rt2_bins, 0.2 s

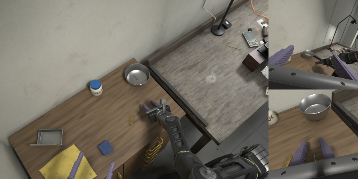R 567 -104 66, 73 -15 -67, -21 -98 0, 36. L 432 284 330, 57 -82 -7, -82 -57 2, 110. Camera 216 321 1261, 35 -31 -89, -62 -78 3

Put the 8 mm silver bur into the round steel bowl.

0 112 136 118 127 126 125 172 128 128 128 128 128 128 0
